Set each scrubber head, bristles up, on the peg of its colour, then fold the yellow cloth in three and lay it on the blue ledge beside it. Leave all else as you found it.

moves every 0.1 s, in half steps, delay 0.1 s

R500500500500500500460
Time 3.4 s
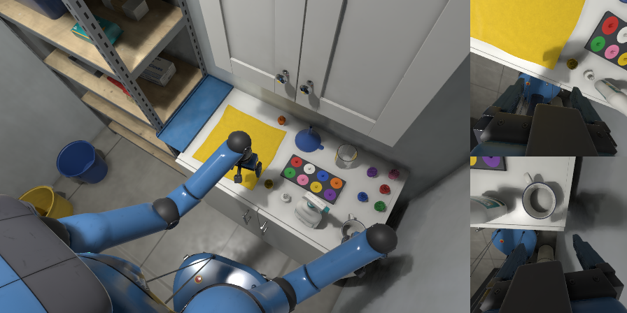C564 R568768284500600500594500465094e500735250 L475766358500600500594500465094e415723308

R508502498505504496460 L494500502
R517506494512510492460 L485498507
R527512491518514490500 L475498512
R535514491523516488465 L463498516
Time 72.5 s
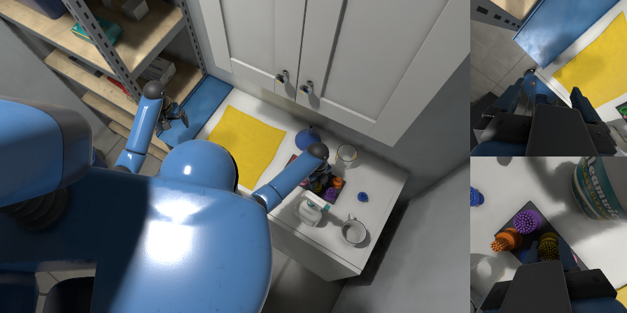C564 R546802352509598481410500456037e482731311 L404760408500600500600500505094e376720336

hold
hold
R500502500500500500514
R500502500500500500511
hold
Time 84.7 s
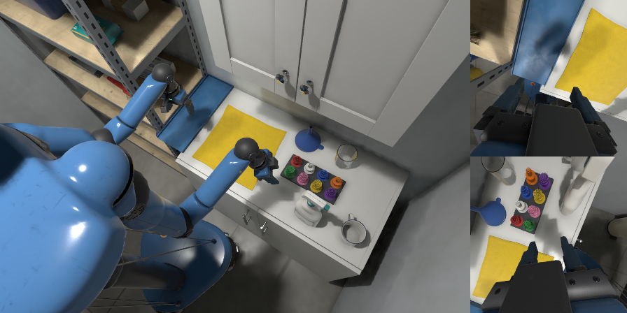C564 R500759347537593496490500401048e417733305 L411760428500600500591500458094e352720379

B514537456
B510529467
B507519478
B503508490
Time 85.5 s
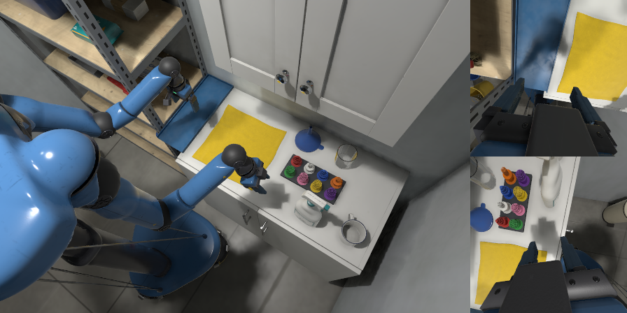C564 R493760340536593491476500403048e407733309 L415760433500600500585500447094e350720390

hold
hold
R500506500 L500506500
R501518497e500518500 L501516497e500518500
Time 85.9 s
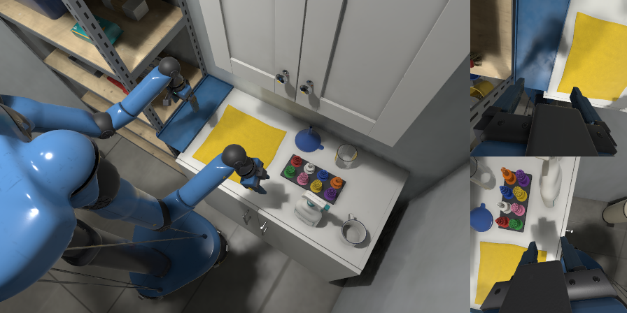C564 R493760341537593491477500403048e407733309 L415760433500600500585500447094e350720390

R501532497e500536500 L501530497e500536500
R500542500e500544500 L500542500e500544500
R501550502e497542499 L501550502e497542499
R498550501e497540499 L499550503e497542499
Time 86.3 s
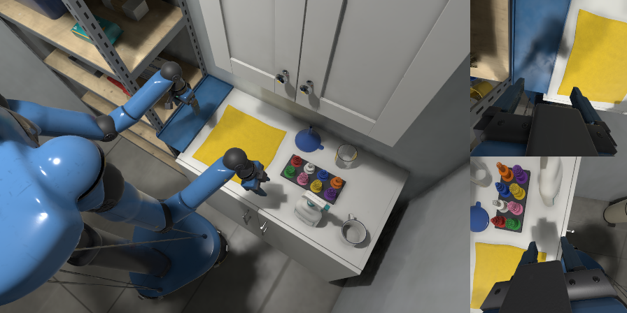C564 R493768340536593491477500403048e407742308 L415768433500600500585500447094e350729390

R498542501e497540499 L498544501e500540500
R500536500e500540500 L499538498e500540500
R499536498e500540500 L501536497e500540500
R499538498e500540500 L500538500e500540500
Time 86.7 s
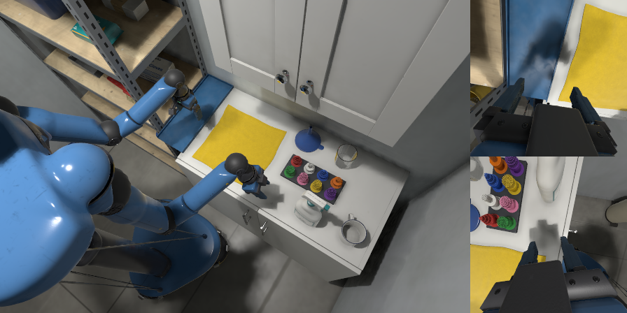C564 R493778341536593491477500403048e406751308 L415778433500600500585500447094e350738390

R500540500e500540500 L500540500e500540500
R501540502e500540500 L500540500e500540500
R500538500e500540500 L500540500e500540500
R500532500e503540501 L500532500e500540500
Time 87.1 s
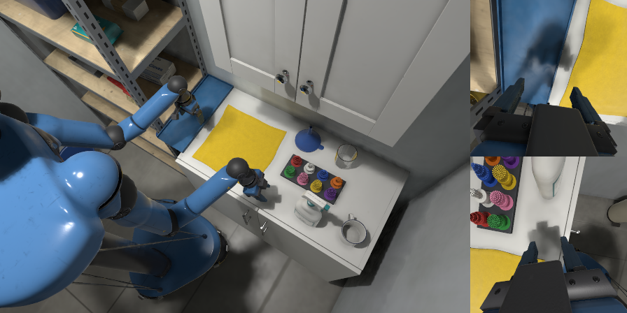C564 R493787341536593491477500403048e406760308 L415787433500600500585500447094e350747390

R500520500e505534503 L500520500e503534501
hold
hold
hold
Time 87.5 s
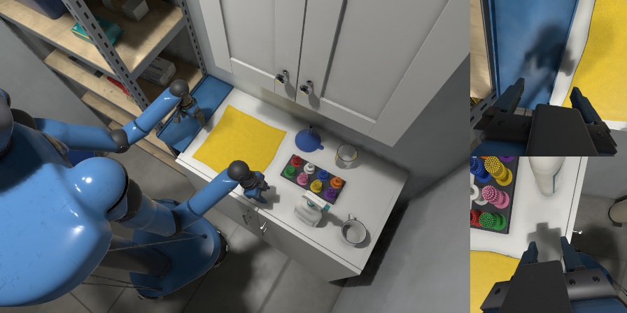C564 R493790341536593491477500403048e407764309 L415791433500600500585500447094e350751390

hold
hold
R501502508501502502492 L506502500499510498460
R502504518501504504500 L513504500497520497460
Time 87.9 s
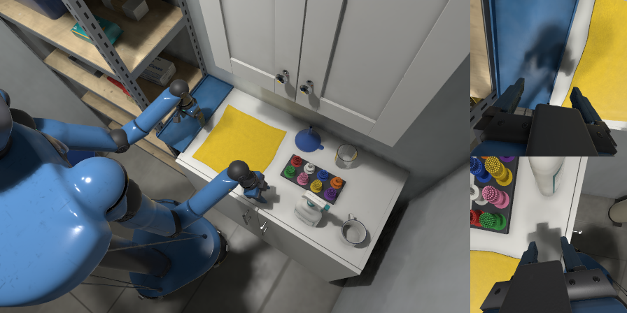C564 R493790341536593491476500403048e407764309 L415791433500600500584500446094e351751390

R503504528504504505500 L519504500496528493460
R504506537505504509500 L524504503497532490500
R503506543505506509500 L524504503497534490460
R505506547505508509500 L523506501498534492469
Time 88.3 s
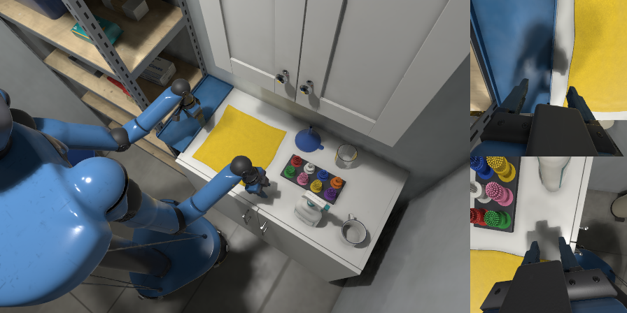C564 R494791348531595492473501404040e413763313 L420792433505600497570494429064e352749391

R503506547506508511500 L523506501497534490500
R503506547505508509500 L525504500499534490500
R505506547505508509500 L525504500499532490500
R505506547505508509500 L523504501499532490500
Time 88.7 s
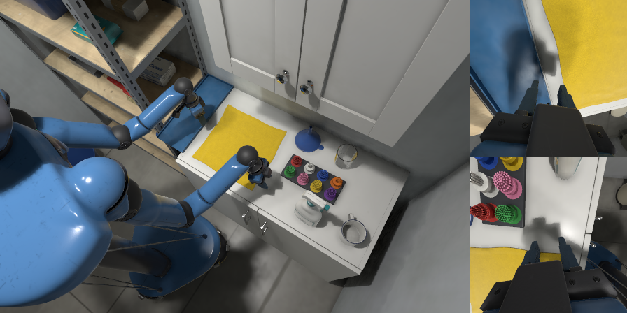C564 R495793358524597494467502406040e420762319 L425793433511599493548489413041e354748393

R505506547505508509500 L523504501500534487500
R505506547503506510500 L524504503500534487500
R505504547502506508500 L523504501500532487500
R503504547504508507500 L523504501500532487500
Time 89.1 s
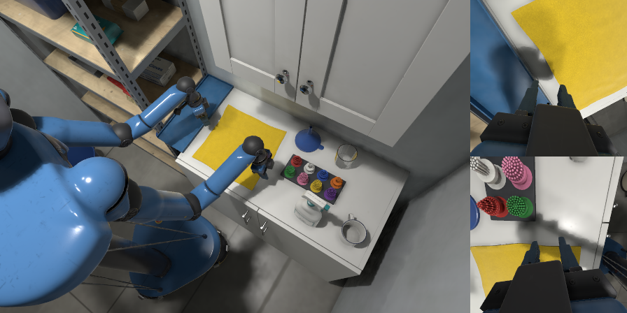C564 R496794369517598495461502408040e426759325 L431794434517598489523485404041e356746395

R505506547504508507500 L523504501502532487500
R505506547504508507500 L523504501502532487500
R505504547504508507500 L523504501502532487500
R504504545502508508500 L525504500501532485500
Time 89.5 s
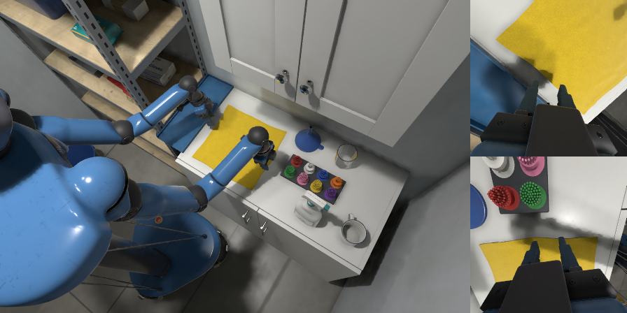C564 R497796379511599497455502411040e432755332 L436795434523596485497485401041e357744397

R505506547502508508500 L523504501503532484500
R505506547504508507500 L524502503503530484500
R505504547504508507500 L523502501503530484500
R504504545502508508500 L523504501505530482500
